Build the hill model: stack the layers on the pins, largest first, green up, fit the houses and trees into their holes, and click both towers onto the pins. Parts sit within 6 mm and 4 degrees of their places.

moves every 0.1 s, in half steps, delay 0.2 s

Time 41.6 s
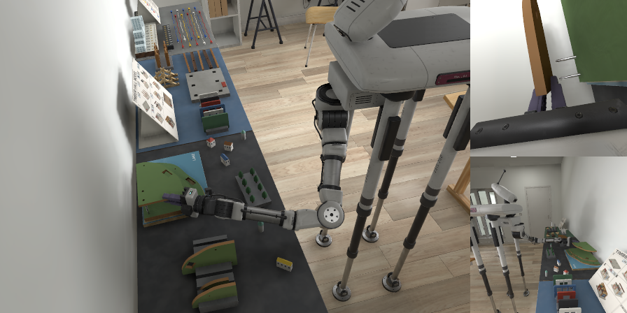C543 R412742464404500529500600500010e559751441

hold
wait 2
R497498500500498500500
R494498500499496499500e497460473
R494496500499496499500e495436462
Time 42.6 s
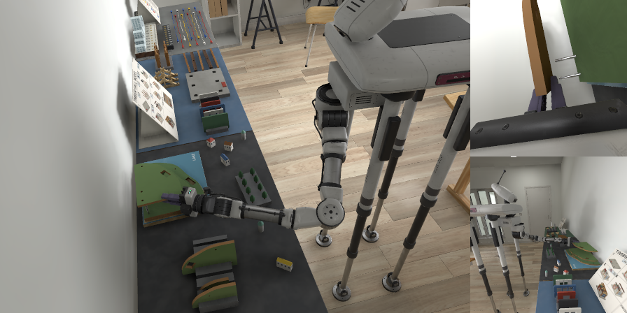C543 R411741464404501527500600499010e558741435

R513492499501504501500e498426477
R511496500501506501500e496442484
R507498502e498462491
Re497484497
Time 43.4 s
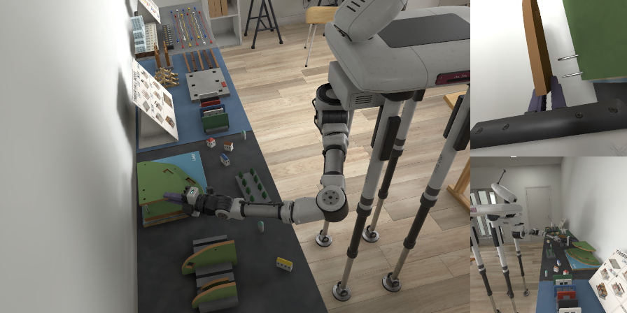C543 R414739464404500529500600499010e557720428

R497512500503500500500
R494524500
R494530500501502501500
R497526500
R500520500501500499500
R500518500
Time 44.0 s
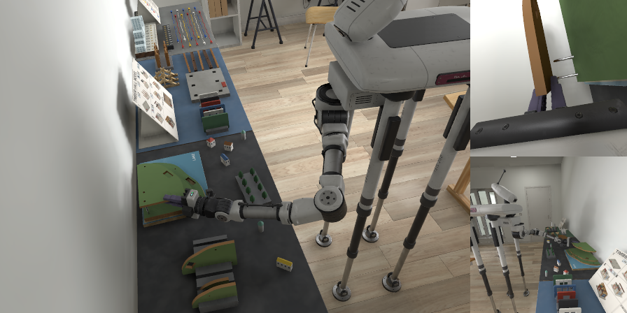C543 R413743464404500530500600501010e555720428

R500518500499500496500
R500524500499500493500e493486498
R500520500499500490500e493486498
R500518500499500490500e499492499
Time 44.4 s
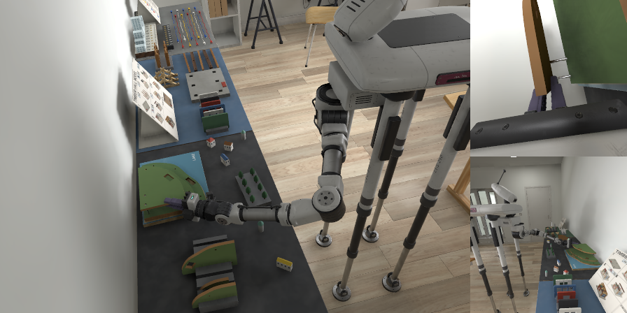C543 R413748464405501530501600501010e554720428

R501510499e500498500
Re500498500
hold
hold
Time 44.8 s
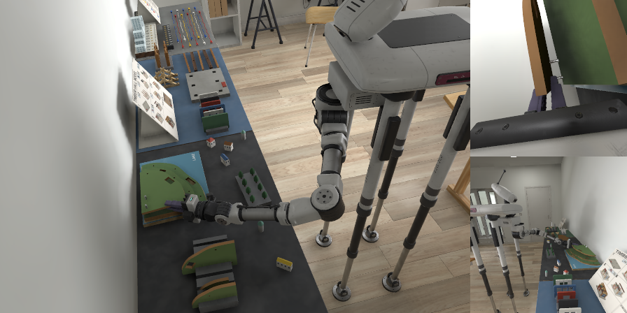C543 R413751464405506530507600500010e553719428

hold
R501500499499500499529
hold
hold
hold
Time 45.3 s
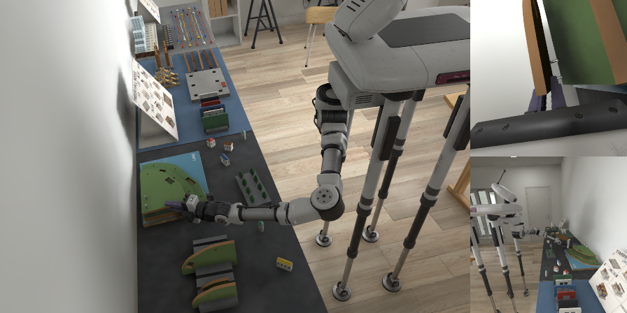C543 R413751464405507530507600499010e553718428

hold
hold
hold
hold
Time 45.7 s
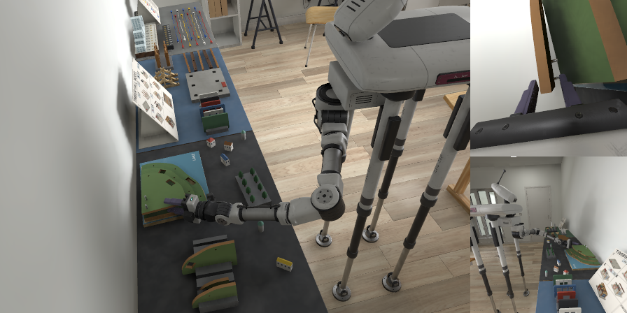C543 R413751463405507530507600499039e553718428

R500500503e501510501
Re506522503
Re510528505
R507500496e515522502
R523498492e527506497
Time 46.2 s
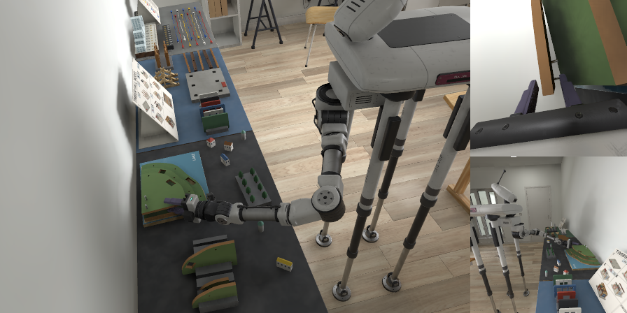C543 R413751464405507530507600499039e554720428

R543500488e539494492
R559500481
R560490480
R542458483503500500500
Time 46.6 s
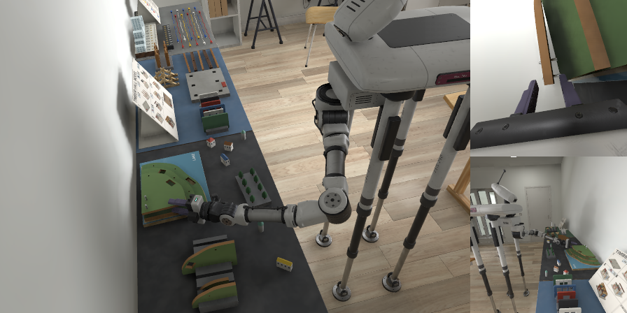C543 R419751462405507530507600499039e559722428

R523432481507496496500
R513418461514488492500
R509420442522482485500
R508428432526478484500e534596525
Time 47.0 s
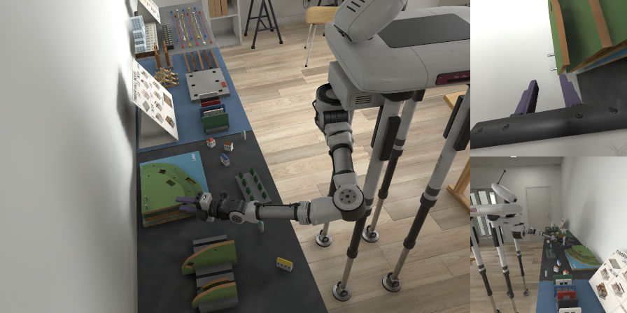C543 R426742458404508528509600502039e569717426

R511434430528476483500
R512440424528474483500
R510436425528474483500
R510438428528474483500
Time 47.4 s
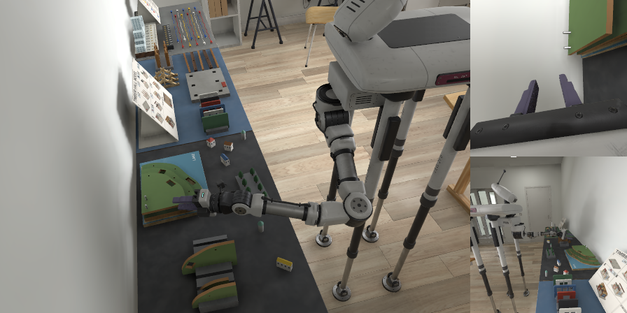C543 R429727444402516515519596522039e576730429

R513442431528476483500
R515446434528476483500
R521454440528476483500e499450487
R525460444526476481500e505444487
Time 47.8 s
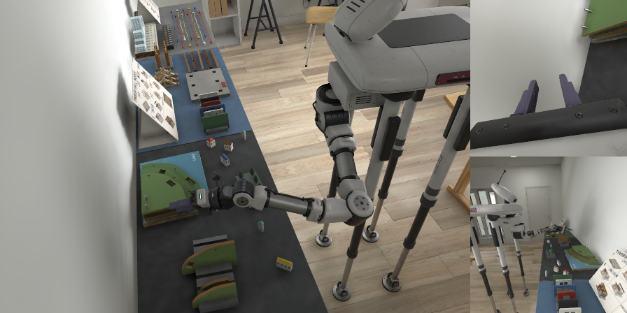C543 R431715430403526502524586544039e575727428

R529468449526476481500
R533474453528474483500
R539484459528474483500
R542490466528476483500
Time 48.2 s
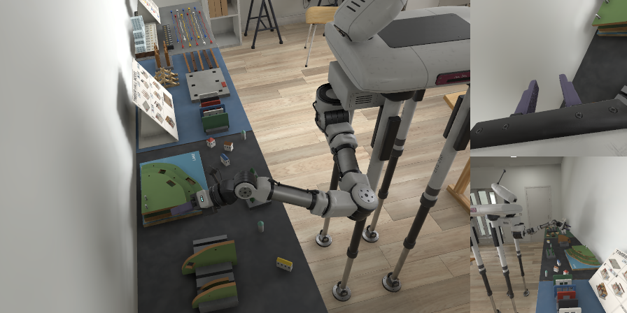C543 R436708419408539493526573564039e576717426

R547500471526476481500
R552506477528476480500e523466498
R556514481528476480500e527470500
R560520488528476483500e532482503
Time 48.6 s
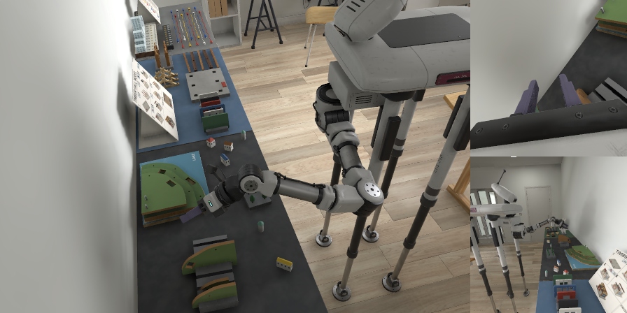C543 R445706412416552486521556580039e578711425

R564528493528476483495e537490504
R568534497528476483500e534492504
R571540500528476480500e538496506
R572542504528476480500e537498507
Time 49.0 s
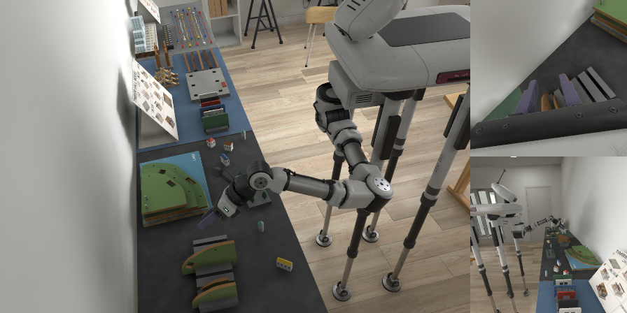C543 R458711410426565484512537592038e585706426

R573542506528476483500e542500510
R575546505528476483500e539504510
R572542504528476483500e536502510
R566546504526478481500e534506510
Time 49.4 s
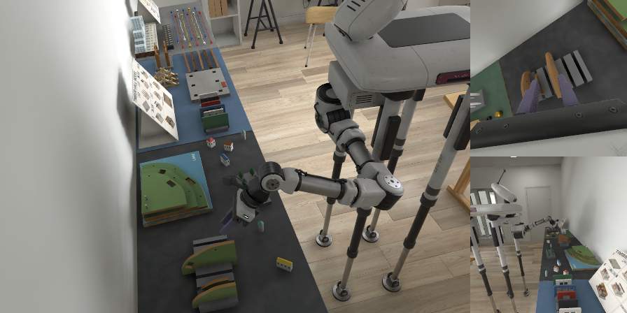C543 R472719410437576486499517598034e593706427

R549546503523482484500e527506508
R523550501515488489500
R501544499507494493500
R496524498503498497500
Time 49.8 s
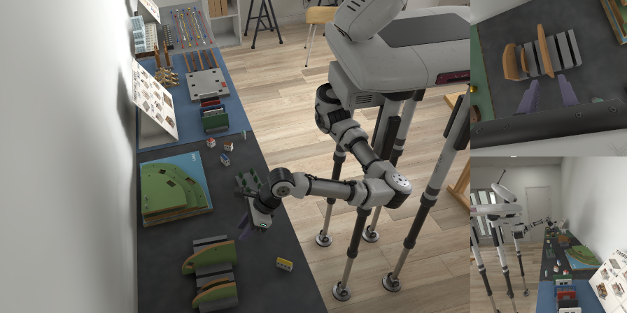C543 R484729411448585492486501599034e600708429

hold
R500500500
hold
hold
